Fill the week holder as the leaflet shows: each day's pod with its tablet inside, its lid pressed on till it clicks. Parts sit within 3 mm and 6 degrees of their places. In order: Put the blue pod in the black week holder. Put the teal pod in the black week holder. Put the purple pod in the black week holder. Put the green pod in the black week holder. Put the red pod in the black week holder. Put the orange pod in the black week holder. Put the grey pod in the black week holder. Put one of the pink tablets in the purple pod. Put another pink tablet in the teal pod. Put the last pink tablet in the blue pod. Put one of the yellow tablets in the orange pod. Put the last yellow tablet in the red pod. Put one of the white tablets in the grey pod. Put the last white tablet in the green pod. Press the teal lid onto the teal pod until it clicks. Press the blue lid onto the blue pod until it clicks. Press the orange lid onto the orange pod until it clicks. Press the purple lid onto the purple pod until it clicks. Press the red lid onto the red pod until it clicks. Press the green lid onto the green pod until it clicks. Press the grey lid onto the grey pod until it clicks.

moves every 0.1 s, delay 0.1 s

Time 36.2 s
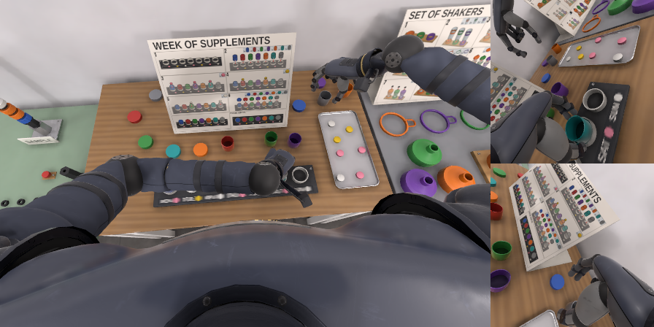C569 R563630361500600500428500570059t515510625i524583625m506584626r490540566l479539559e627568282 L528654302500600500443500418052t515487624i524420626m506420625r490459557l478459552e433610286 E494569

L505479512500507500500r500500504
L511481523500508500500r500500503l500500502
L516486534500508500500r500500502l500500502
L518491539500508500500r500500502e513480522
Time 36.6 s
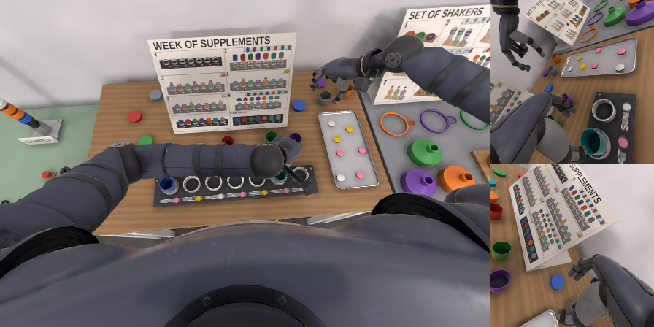C569 R563630361500600500428500570059t515510625i524583625m506584626r490540566l479539559e627568282 L532646310500600500435500424059t515490624i524416626m506417625r490460562l478461556e434606292 E494569

L519496541500509500500r500500502l501500502
L519500541500509500500r500500502
L517504537500509499500r500500502l500500502
L514508531500508499500
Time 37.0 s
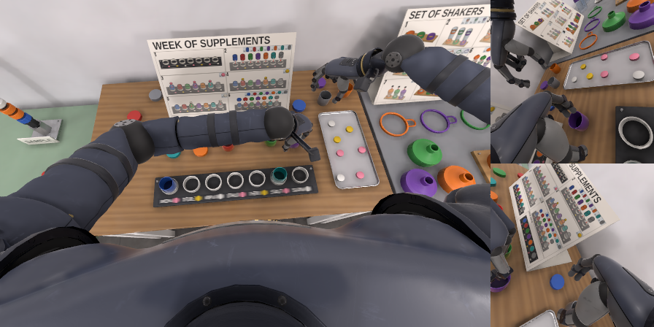C569 R563630361500600500428500570059t515510625i524583625m506584626r490540566l479539559e627568282 L540645328499600500425499434059t515490624i524416626m506417625r490460565l479461558e440597300 E494569

L509512521501507499500
L504513511501505499500
L501509504
L500503500500501500500
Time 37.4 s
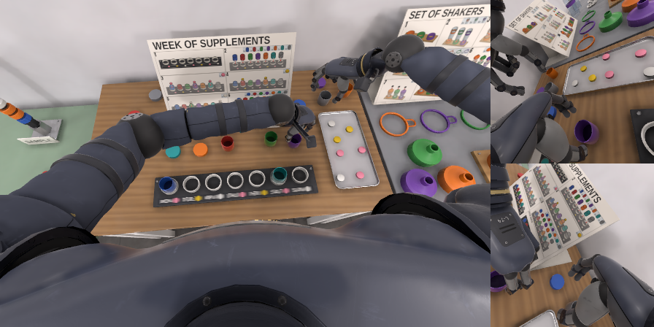C569 R563630361500600500428500570059t515510625i524583625m506584626r490540566l479539559e627568282 L543649336500600500419500441059t515490624i524416626m506417625r490460566l478461560e445594302 E494569

hold
hold
L500513500t500496500i500503500m500504500
L500524499t500495500i500504500m500505500
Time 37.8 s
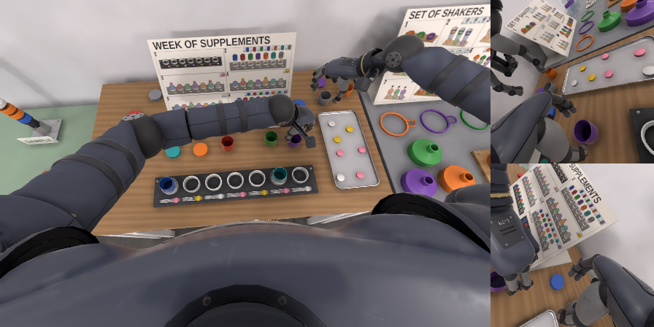C569 R563630361500600500428500570059t515510625i524583625m506584626r490540566l479539559e627568282 L544650336500600500419500442058t515490624i524416626m506417625r490460566l478461560e446595302 E494569

L500523498t500495500i500504500m500505500e503506495
L500515499t500496500i500505500m500505500
L500507500t500496500i500506500m500505500
Lt500496500i500506500m500505500
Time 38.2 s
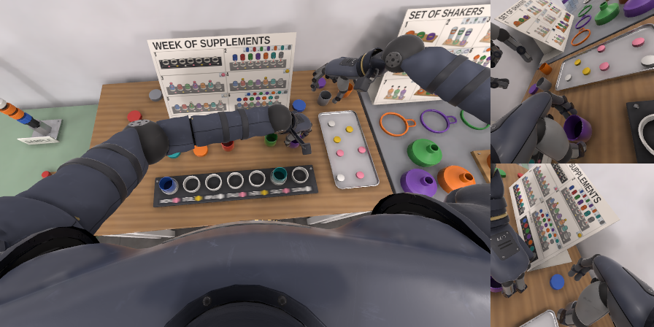C569 R563630361500600500428500570059t515510625i524583625m506584626r490540566l479539559e627568282 L544659335500600500419500442046t515484624i524422626m506424625r490460566l478461560e447597300 E494569

Lt500496500i500506500m500505500
Lt500496500i500507500m500505500
Lt500501500i500507500m500499500
Lt500494499i500503499m500502499
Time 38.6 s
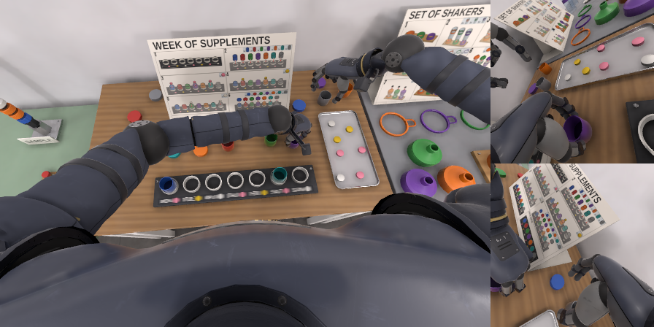C569 R563630361500600500428500570059t515510625i524583625m506584626r490540566l479539559e627568282 L544659335500600500419500442039t515483625i524429626m506428626r490460566l478461560e447597300 E494569

Lt501487498i499504498m500505498r500500497l501499498
hold
L499498500t501490499m500504499r500500497l501500497
L498489499t501490498i499505499r500500497l501500498
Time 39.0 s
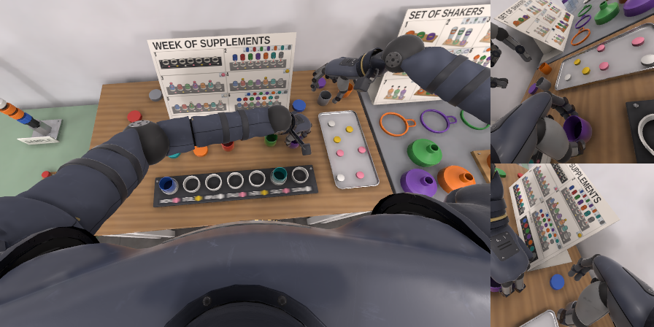C569 R563630361500600500428500570059t515510625i524583625m506584626r490540566l479539559e627568282 L544659335500600500419500442038t515481624i524429625m506428625r490460563l479460558e447597300 E494569

L495479497l500500498
L485475490m500505499r500500497l500500498
L474476482l500500498
L465480475t501489499i499506499r500499497l500499498
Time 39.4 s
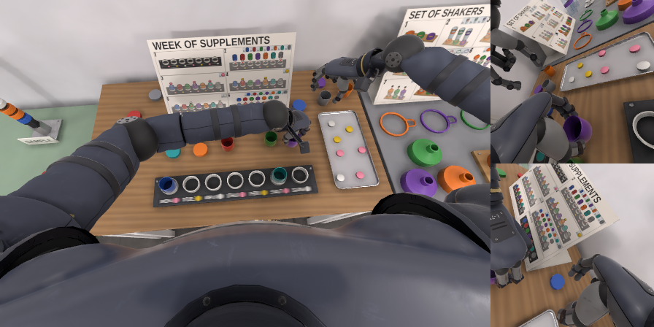C569 R563630361500600500428500570059t515510625i524583625m506584626r490540566l479539559e627568282 L539650332500600500419500442038t515481624i524429625m506428625r490460560l479460555e442596301 E494569

L460484472t501487498i499507499m500506498l500499498e456498494
L457488470t501486498r500499498l500499498e455497491
L456492469m500507498l500499498
L456495468r499499499
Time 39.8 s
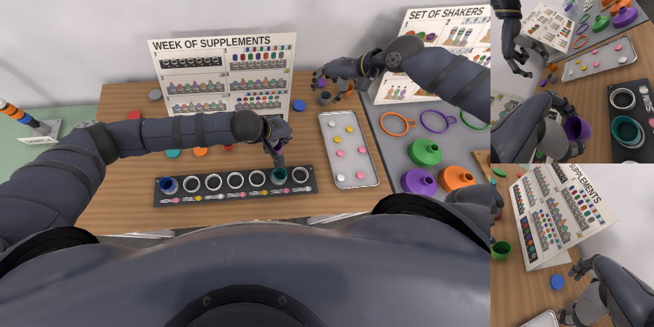C569 R563630361500600500428500570059t515510625i524583625m506584626r490540566l479539559e627568282 L521644320500600501419501441037t515481624i524429626m506429625r490459557l478459552e423595298 E494569

L456497468t501486497r499499499l500499499
L456501469
L458505470e458494473
L465511474e466495474
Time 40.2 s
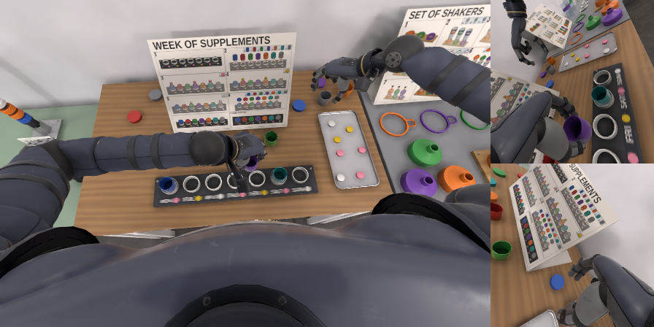C569 R563630361500600500428500570059t515510625i524583625m506584626r490540566l479539559e627568282 L502643306500600500419501441037t515481624i524429626m506429625r490458556l478458551e403595288 E494569

L474517481e476498477
L486521490
L496522497
L500519500
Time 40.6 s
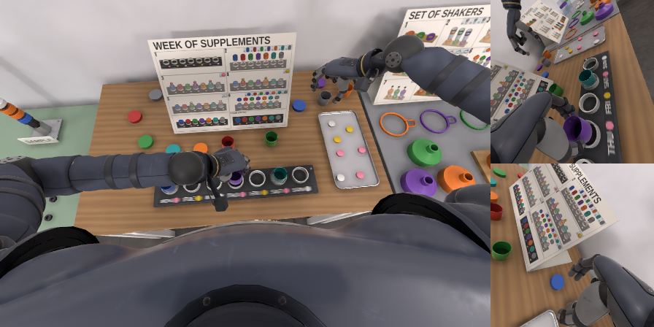C569 R563630361500600500428500570059t515510625i524583625m506584626r490540566l479539559e627568282 L493651299500600500419500442037t515481624i524429626m506429625r490458556l478458551e392594278 E494569

L501515500
L500510500
L500506500
L500503500
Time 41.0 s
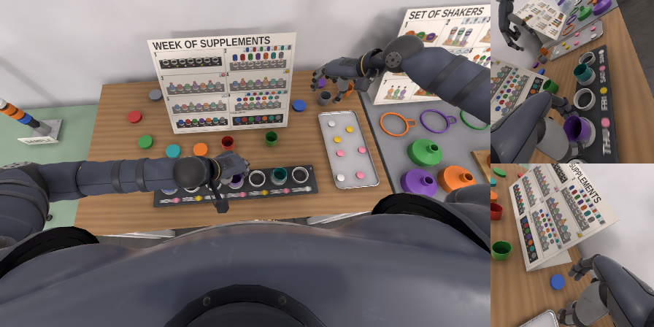C569 R563630361500600500428500570059t515510625i524583625m506584626r490540566l479539559e627568282 L492656299500600500419500442037t515481624i524429626m506429625r490458556l478458551e393597276 E494569

L500501500
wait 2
Lt500493499i500504499m500503499
L500499500t500501500i500501500m500501500
L500498500t500501500i500498500m500499500
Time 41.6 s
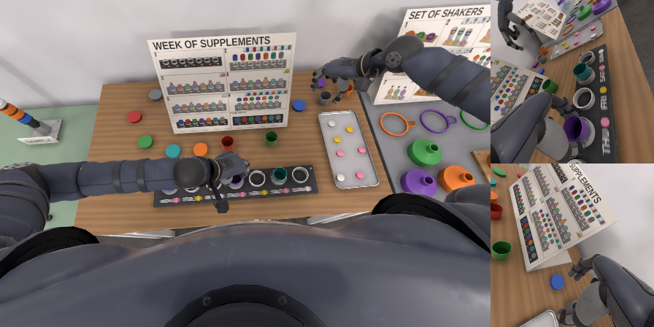C569 R563630361500600500428500570059t515510625i524583625m506584626r490540566l479539559e627568282 L493657299500600500419500442038t515481624i524429626m506429625r490458556l478458551e393597276 E494569

L500498500t500502500i500497500m500497500
L500496500t500503500i500496500m500496500
L500493500t500507500i500490500m500491500r500501502l500501501
L500487500i500490500m500491500r501503503l501502505
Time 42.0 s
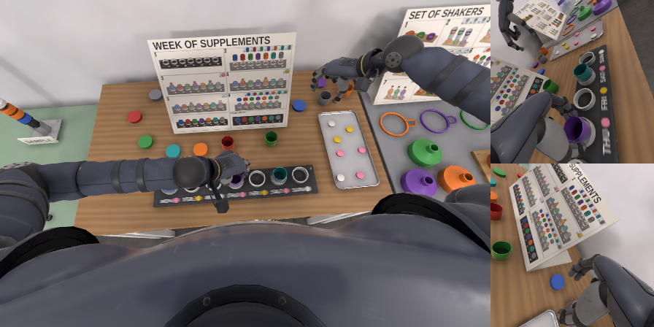C569 R563630361500600500428500570059t515510625i524583625m506584626r490540566l479539559e627568282 L493656299500600500419500442044t515484624i524426626m506426625r490458556l478458551e393597276 E494569

L501481502r500501506l500501503
L509478511t500501500i500498500r500500504l501502503
L518480521r500500503l501502503
L524485530r500500502e523494529
